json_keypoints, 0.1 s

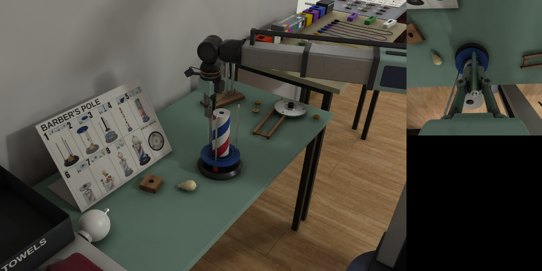R 278 -748 203, -1 0 -100, -100 1 1, 12. Base. Camera 1225 -81 893, -67 -49 -56, -59 80 0
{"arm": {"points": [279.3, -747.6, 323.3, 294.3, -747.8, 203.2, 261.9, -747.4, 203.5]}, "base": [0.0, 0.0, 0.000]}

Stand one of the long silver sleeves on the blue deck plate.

{"arm": {"points": [279.7, -747.2, 310.4, 292.1, -747.5, 190.3, 264.9, -747.2, 190.5]}, "base": [-0.2, 0.0, 0.000]}
